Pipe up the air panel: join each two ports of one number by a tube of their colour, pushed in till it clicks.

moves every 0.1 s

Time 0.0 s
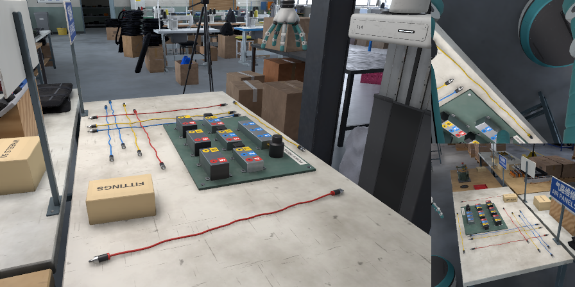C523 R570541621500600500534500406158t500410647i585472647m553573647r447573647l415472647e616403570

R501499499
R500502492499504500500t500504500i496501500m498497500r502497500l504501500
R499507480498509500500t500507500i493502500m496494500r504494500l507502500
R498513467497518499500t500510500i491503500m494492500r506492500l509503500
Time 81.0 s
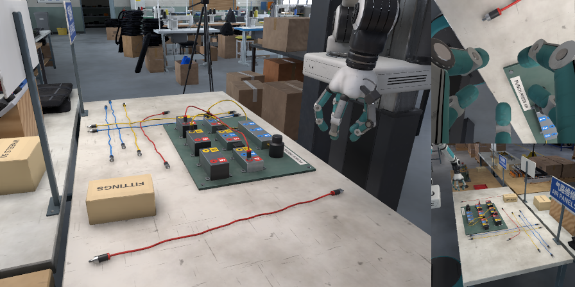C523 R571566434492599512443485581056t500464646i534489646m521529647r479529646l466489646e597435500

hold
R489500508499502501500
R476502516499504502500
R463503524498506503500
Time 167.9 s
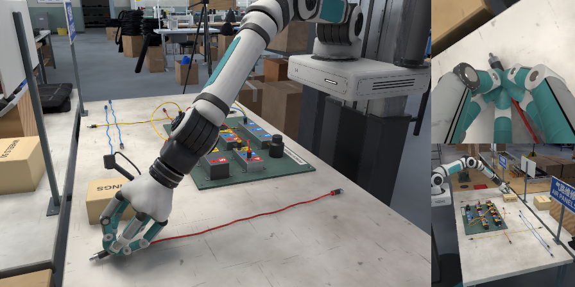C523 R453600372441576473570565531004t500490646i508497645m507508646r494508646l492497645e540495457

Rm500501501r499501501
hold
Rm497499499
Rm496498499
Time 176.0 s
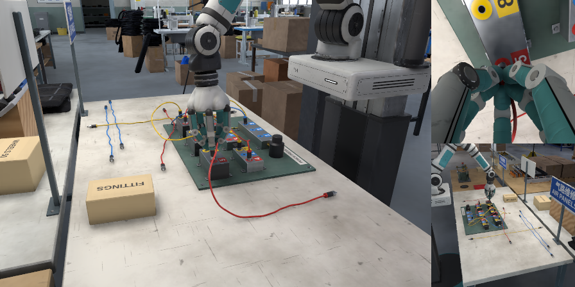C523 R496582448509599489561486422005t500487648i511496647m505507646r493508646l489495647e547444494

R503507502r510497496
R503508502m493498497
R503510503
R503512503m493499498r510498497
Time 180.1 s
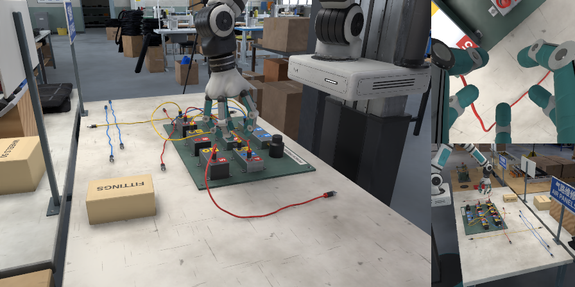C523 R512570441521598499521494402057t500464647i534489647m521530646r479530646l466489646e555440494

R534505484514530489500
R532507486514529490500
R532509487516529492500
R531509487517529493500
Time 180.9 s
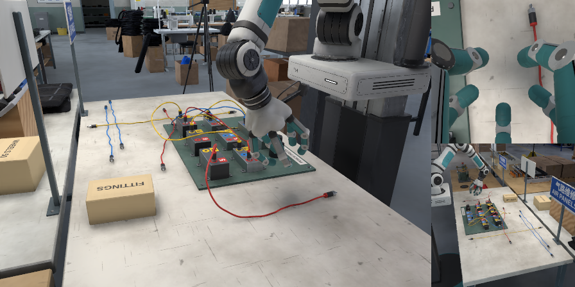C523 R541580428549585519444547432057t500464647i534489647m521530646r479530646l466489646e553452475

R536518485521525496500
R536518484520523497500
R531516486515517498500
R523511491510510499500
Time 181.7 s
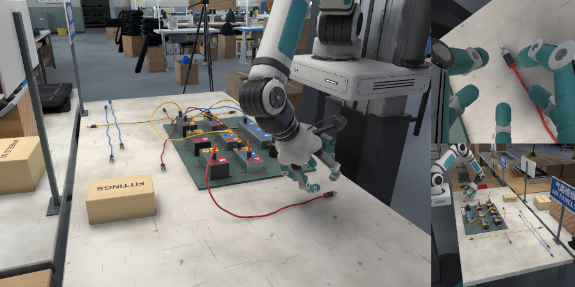C523 R557588422559577526429564470057t500464647i534489647m521530646r479530646l466489646e555463463

hold
Ri499500500r499501500
R505506503t500504500i496501500m498498500r501498500l503501500
R513517506499499500500t500507500i493502500m496495500r503495500l507502500
R515522506t500510500i495502500m495492500r506492500l510503500
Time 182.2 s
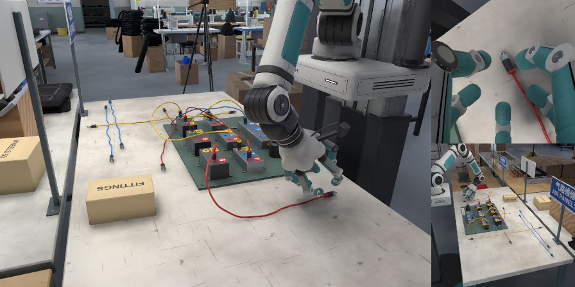C523 R561593423559577526430564469049t500469647i530490647m519527646r480527646l470490647e555464462

R512520505t500505500i495502500m495492500r506492500l505501500
R507516504t500505500i495502500m498496500r502497500l505501500
R503514502500500500500t500501500i498501500m499499500r501499500l501500500
R501509501t500511495i485505492m491488493r508488493l516505492
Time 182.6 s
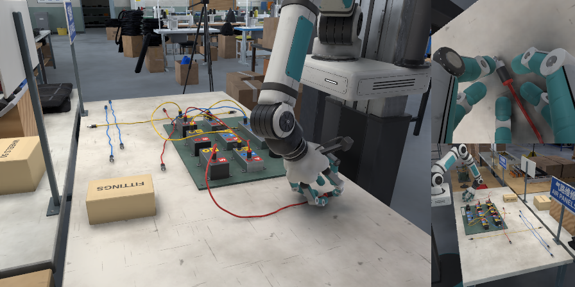C523 R563600424559577526430564469035t500474646i525492647m515520646r484520645l475492646e555469459

R499504500t500501500i498500500m499499500r501499500l502501500
R499502500t500503501i497501501m499499502r501500502l502501501
R499501501t500503502i498500503m499500503r501500503l500500503
R498501501t500508501i493502501m497496502r503496502l506502501
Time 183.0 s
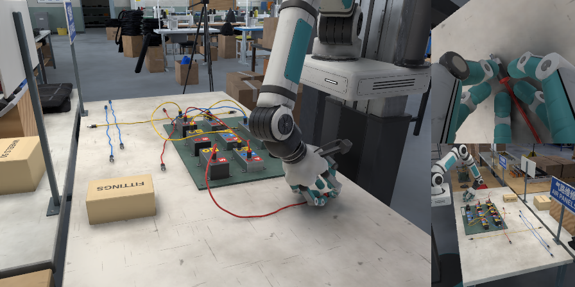C523 R562601423559577526430564469022t500480646i519494646m512514645r488515645l481494646e555470459

R499502501t500510500i490503500m495494501r505494502l510503500
R499502501t500505500i495502500m498498501r505495501l504501500
R499502501t500504500i495502500m497498501r503498501l505502500
R499501501t500506497i491503495m494494496r506495496l509503495
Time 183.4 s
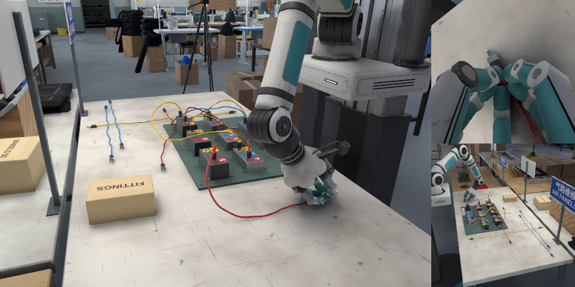C523 R562602423559577526430564469008t500488647i513495647m509509646r492508646l487495647e554471459

Rt500520487i473509479m483480481r517480481l527509480
Rt500530476i461513461m475469463r524469463l539513462
Rt500525481i466511469m479473470r521473470l533511469
R501497501t500495502i503499502m502504502r498504502l496499502
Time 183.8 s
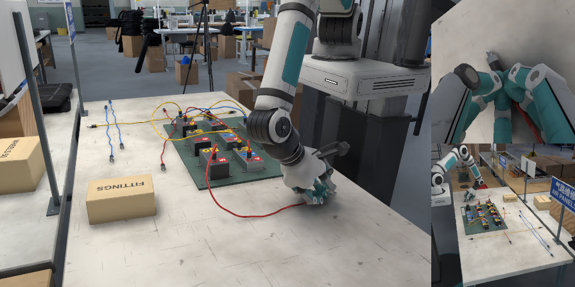C523 R562602423559577526430564469001t500492644i508497644m506507644r494507644l492497644e554471458

R501495501t500500499i497501498m497497498r503497498l504501498
R500493501
R500491501t500504498i493502496r504494496l507502496
R501488501t500505498i492503496m495494496r505493496l508503496
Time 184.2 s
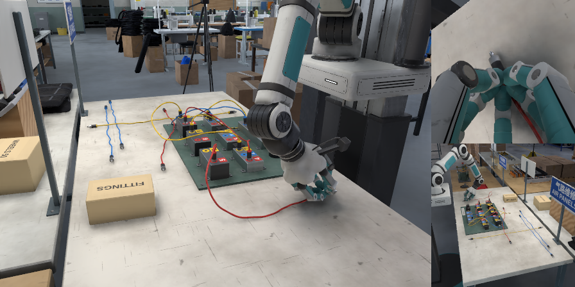C523 R562599423559577526430564469005t500490645i510496645m507508645r494508645l490496645e554469459

R501485501t500506497i491503495m494493495r506493495l509503495
R500481501t500507497i490504494m493492494r506492494l510504494
R500479502t500507496i489504493m492491493r507491493l511504493
R500484501t500508495i488504492r508490492l512504492
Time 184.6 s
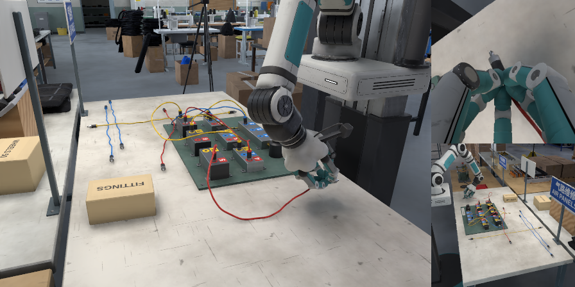C523 R562592423558577526430564469004t500491645i510497645m507508645r494508645l490497645e556464462

R501493501t500508495i487505492m491489492r508489492l513504492
R501498501t500509495i486505491m491489491r509488491l514505491
Rt500510494i485505490m490488490r510487490l515505490
Rt500509495i486505491m491489491r509489491l514504491
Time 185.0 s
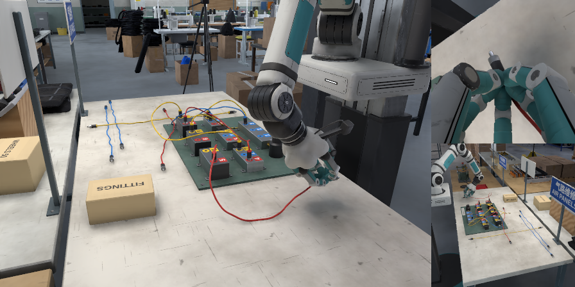C523 R562591423559577526430564469003t500491645i509497645m507507645r494508645l491497645e556463463

Rt500505497i491503495m494494495r505493495l509503495
Rt500502499i495502498m496497498r503496498l505502498
Ri495502497l505502497
Rt500504498i493502496m496495496r504495496l507502496
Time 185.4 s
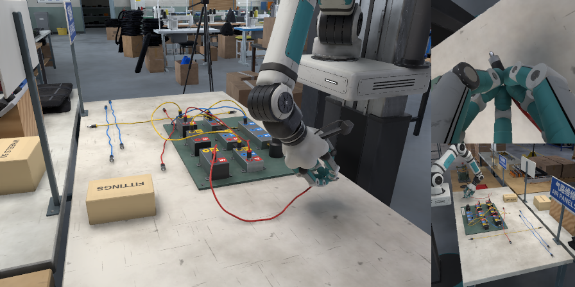C523 R562591423559577526430564469005t500490646i510497646m507509646r494509646l490497646e556463463

R501490501499499500500t500499501i500500501m500500501r500500501l500500501
R501477502496498501500t500506497i491503495m494493495r506492495l509503495
R500460503493495503500t500515491i479507485m486482485r513482485l521507485
R499445504489493504500t500500501i499500500m498500500r501500500l501500500
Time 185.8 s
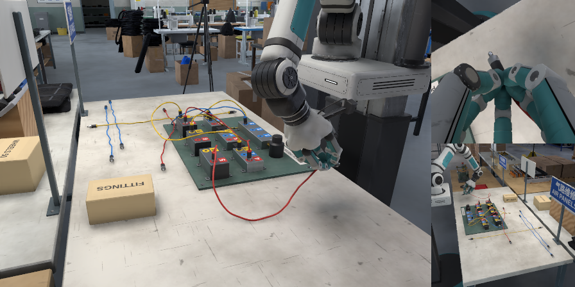C523 R561578423555580523430559460003t500491645i509497645m506507645r494507645l491497645e560455468

R493443513486491505500t500498501m499501501
R482451528485489507500
R472467540485487508500
R466485548484486509500
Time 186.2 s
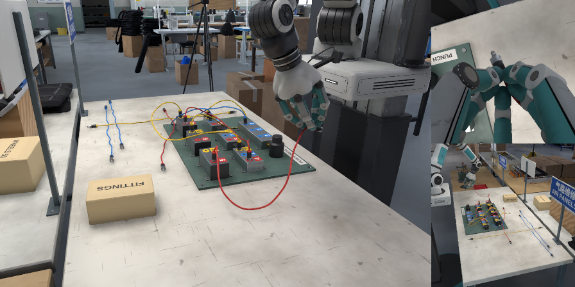C523 R551560436543590511434539436009t500488647i512496647m508510648r492510647l488496647e567437489

R464496552483485510500m497498499
R464498554484484511500r502498499
R464499554485483512500
R463500553485483514500m496498498r503498499
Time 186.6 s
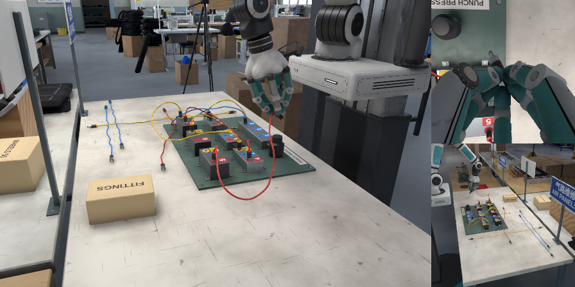C523 R534560459527596495449510415008t500488647i512496647m508510648r492510648l488496647e572429507

R463500553486484514500m496497498
R463500553487484514500r504498498
R464504552489484514500m496497497
R465509550491486514500r504498498
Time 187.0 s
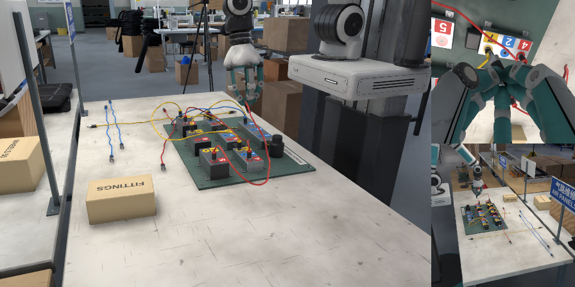C523 R517561481510597479471483406008t500488647i511496647m507509647r492509647l488496647e576426519

R471521541492488512500m495497497r504498498
R481535528494490510500r504498498
R488543517495492509500
R494539509497494507500r505498498
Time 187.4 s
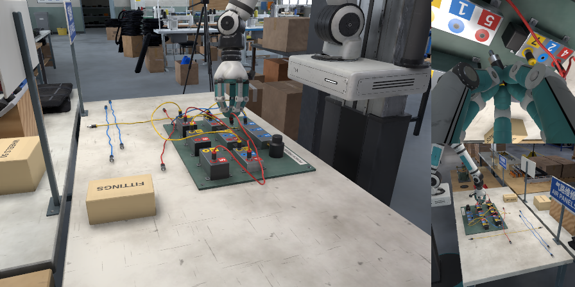C523 R509576491500595470488470405008t500488647i511496647m507509647r493509647l489496647e564429520

R499530504498496505500r505498497
R501516501m494497496
hold
hold
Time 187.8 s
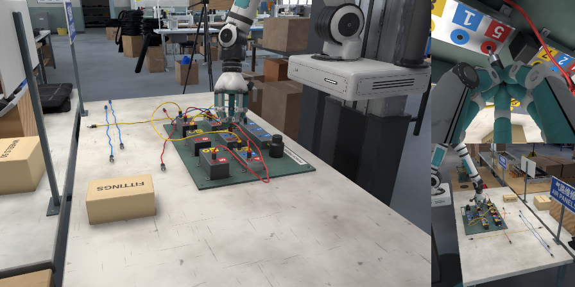C523 R509582491498595469492469405007t500488647i511496647m507509647r493509647l489496647e556432520

Rm494497497r506498498
hold
Rm493497497
R500500500
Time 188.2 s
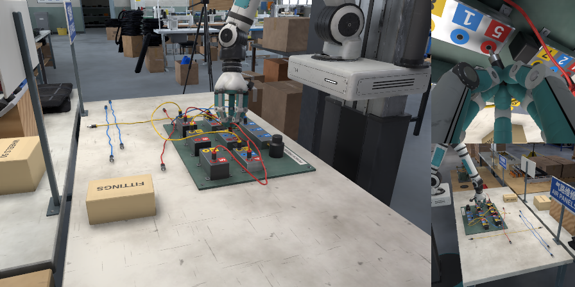C523 R509582491498595469492469405007t500488647i512496647m507509647r493509647l489496647e556432520

hold
Rm492496496
hold
Rr506498497
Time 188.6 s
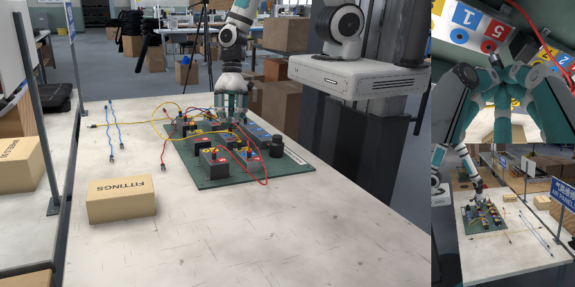C523 R509582491498595469492469405007t500488647i512496647m507509647r493509647l489496647e556432519

hold
R500501501m492496496
R499504501
R499505501m492496496r507498497
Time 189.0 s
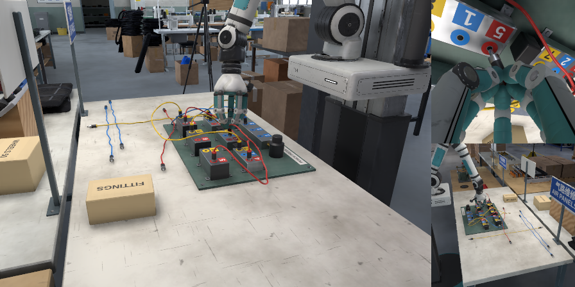C523 R508584491498595469492469405007t500488647i511496647m507509647r493509647l489496647e555433519

R499504500
R499503499
R499503498m491496496
R499503498
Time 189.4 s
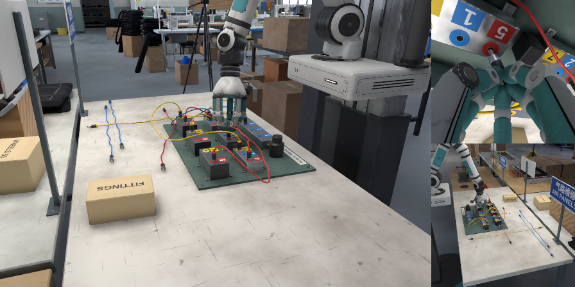C523 R507586490498595469492469405007t500488647i511496647m507509647r493509647l489496647e553434519

R499502499
R500502500m492496495
R501503502r508498497
R501501504
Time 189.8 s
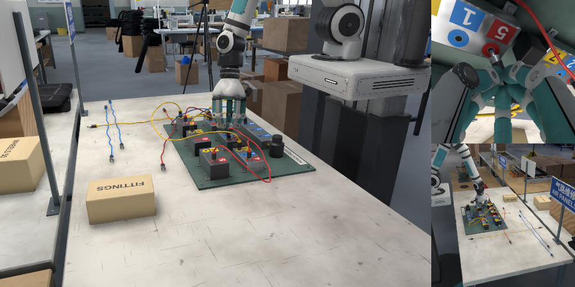C523 R507587490498595469491469405007t500488647i512496647m507509647r493509647l489496647e551435518

R502499507
R502499507m491495495r508497496
hold
Rm492494495
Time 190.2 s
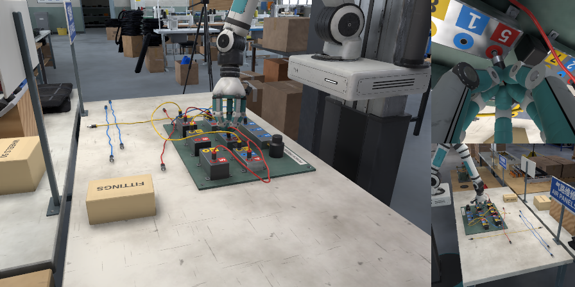C523 R507586491497595469492469405007t500488647i512496647m506510647r494510647l488496647e552434519

Rr508496496
hold
hold
Rm492494495
R502501503502500500500m492493495
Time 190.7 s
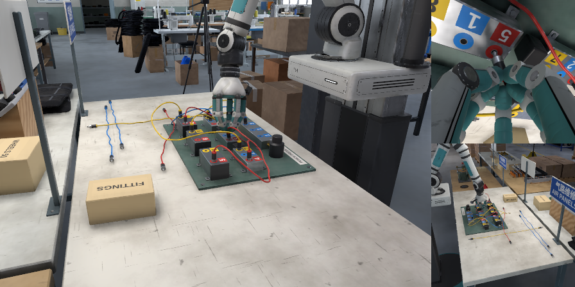C523 R507586491497595469492469405007t500488647i512496647m506510647r494509647l488496647e552434519

R502500504504500500500
R503500504506500499500r508495495
R503500505507500499500
R503501505507500499500
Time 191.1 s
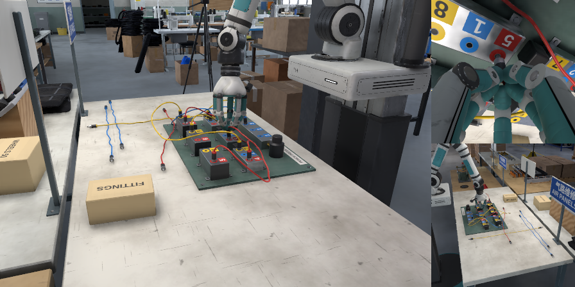C523 R508585493498597477491477403006t500488647i512496647m505508646r493508646l489496647e554434518

R503501505507500499500m493494495
R502501504506500499500
R502502504505500500500
R502504503503500500500
